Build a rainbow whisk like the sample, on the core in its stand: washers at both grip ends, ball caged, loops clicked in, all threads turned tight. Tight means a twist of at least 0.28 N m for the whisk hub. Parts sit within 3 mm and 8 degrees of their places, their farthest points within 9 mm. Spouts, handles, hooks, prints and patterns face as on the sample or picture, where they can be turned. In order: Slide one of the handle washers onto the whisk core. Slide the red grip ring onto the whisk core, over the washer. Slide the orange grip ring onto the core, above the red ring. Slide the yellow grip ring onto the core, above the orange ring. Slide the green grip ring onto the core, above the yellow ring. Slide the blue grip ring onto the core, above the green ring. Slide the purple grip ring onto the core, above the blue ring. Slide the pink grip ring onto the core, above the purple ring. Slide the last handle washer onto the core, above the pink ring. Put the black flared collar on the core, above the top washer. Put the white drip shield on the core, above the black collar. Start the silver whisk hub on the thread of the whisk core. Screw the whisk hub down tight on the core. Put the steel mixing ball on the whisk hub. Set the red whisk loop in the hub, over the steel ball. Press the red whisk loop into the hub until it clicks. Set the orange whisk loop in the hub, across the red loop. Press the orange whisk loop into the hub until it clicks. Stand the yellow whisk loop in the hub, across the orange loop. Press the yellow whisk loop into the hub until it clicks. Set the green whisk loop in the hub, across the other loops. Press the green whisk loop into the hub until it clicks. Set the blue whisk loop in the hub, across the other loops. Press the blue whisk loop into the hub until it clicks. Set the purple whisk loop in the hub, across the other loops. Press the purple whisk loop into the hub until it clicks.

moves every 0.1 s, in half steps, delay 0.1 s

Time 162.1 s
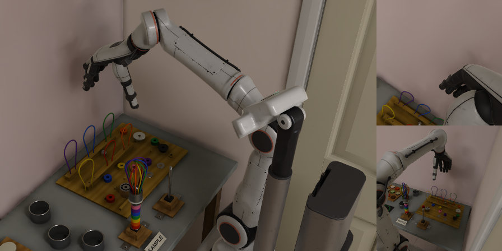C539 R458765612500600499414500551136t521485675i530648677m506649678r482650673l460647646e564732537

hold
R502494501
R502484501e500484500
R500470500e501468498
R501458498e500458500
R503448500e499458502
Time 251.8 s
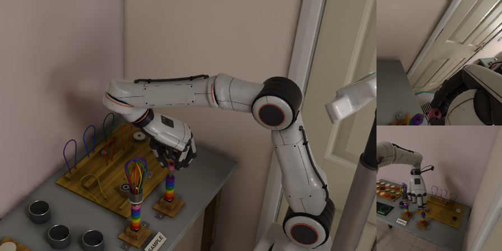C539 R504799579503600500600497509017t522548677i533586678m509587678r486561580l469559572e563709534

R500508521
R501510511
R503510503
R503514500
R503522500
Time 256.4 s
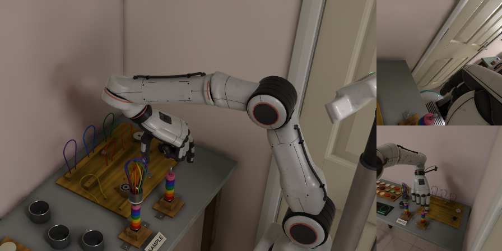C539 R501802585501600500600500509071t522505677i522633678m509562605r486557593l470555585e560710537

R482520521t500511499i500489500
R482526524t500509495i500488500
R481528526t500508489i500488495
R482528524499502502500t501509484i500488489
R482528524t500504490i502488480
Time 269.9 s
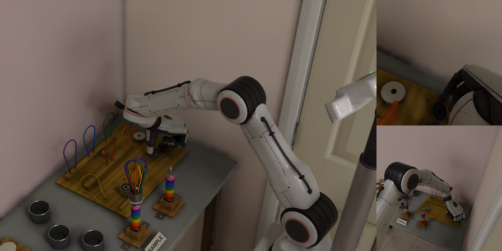C539 R498848645500600500571500571027t523533655i523600656m509562605r486557594l470555585e546728562

Rt501506500i500497500
R501500498t501509500i501495500
R501502498
Rt500503499i500495500
Rt499496500i499500500
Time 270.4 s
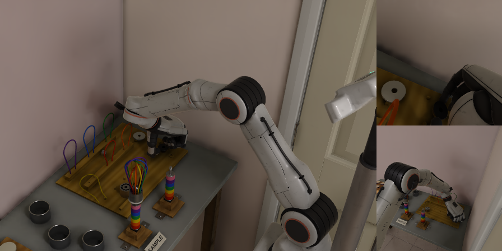C539 R498848645500600500571500571017t524541655i524596657m509562605r486557594l470555585e546728562

Rt500498499i500498499m500500499r500500499l500500499
Rt500502498i501496498m500500495r500500496l501500496
Rt501506498i501493498
Rm500500495r500500496l501501496
Rm500500496r500500496l501501496
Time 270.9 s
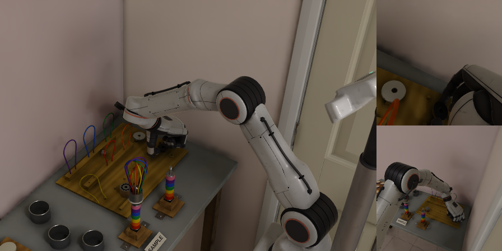C539 R498848645500600500571500571017t524540654i524593655m509562601r486557590l470555581e546728562

Rt501505499i501495499m500500496r500501496
Rm500500496r500501496l500501497
Rt500505499m501500496r500501496l500501497
Rm501500496r500501496l500501497
Rm500500496r500501496l500501497
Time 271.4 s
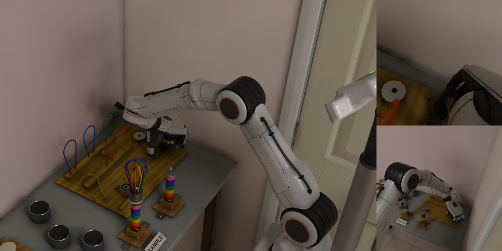C539 R498848645500600500571500571016t524540654i525593656m509562594r486558584l470557576e546728562

Rm500501496
Rr499502498l500501498
R501494498
R501488498
R501480498m500501499r500502499
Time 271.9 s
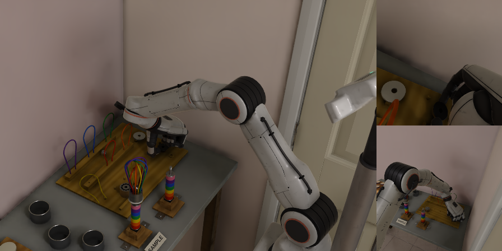C539 R498847645500600500571500571017t524540654i525593656m509563590r486560580l469559572e546728562

R502468494
R506446481500498500500
R507426464500494500500
R511422441500490500500
R514428425498488499500
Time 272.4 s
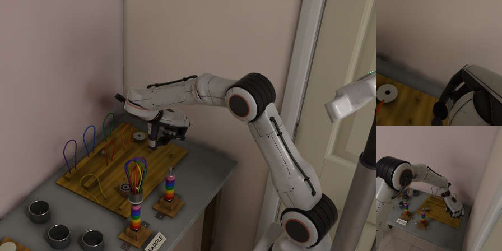C539 R499834640499600500569500573017t524540654i525593656m509564589r486561580l469559572e551722557

R516432419498486499500
R516436416498486499500
R516440414498486499500
R516440411498484499500
R517442409498484499500
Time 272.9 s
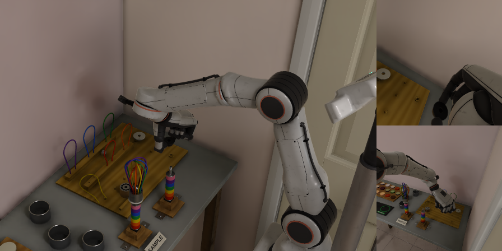C539 R503817617500600501558500581017t524540654i525593656m509564589r486561580l469559572e566709540

R515444408498484499500
R514450407498482499500
R514460404496480499500
R512476405496480499500
R510488414496480499500
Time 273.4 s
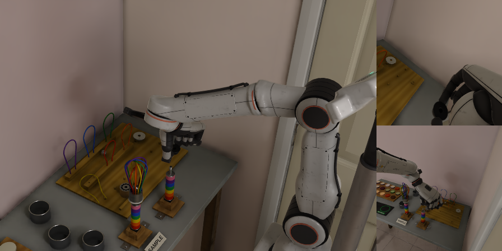C539 R507804592500600501543499590017t524540654i525593656m509564589r486561580l469559572e585702526

R505504441497486500500
R502512467497492500500
R500510487t501506498
R501502496498498499500
hold
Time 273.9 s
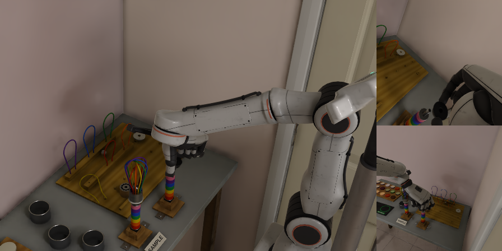C539 R508805581500600500535500594017t524540654i525593656m509564589r486561580l469559572e594702522

hold
R489502507495500503500
R481506510493500505500
R484510510496500505500
R493510505
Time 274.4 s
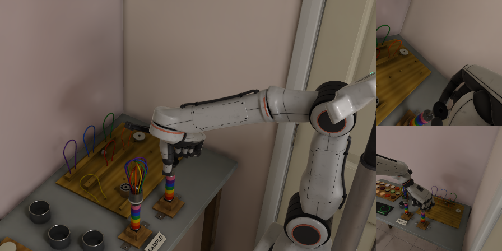C539 R506806582498600497534503594017t524540654i525593656m509564589r486561580l469559572e592702523

R499510502499500502500
R501512498
R501516498
R500520500
R502522501
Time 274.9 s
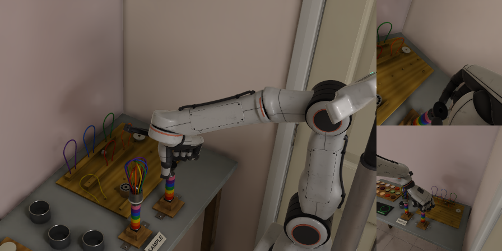C539 R505810582497600496534504594017t524540654i525593656m509564589r486561580l469559572e590702523

R503524500
R503516500
R502508501t501504499i500496499
R502504501t500501500i500499500
Rt500499500i500501500
